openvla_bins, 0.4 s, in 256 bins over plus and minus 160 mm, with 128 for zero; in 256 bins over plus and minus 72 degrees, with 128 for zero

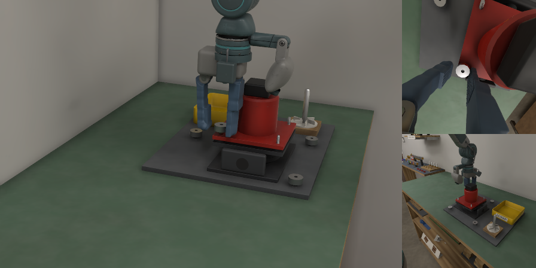R 50 -11 1141, -5 93 36, 95 15 -28, 34. Camera 488, 4 -93 -36

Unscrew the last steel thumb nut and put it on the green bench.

119 129 125 125 200 155 98
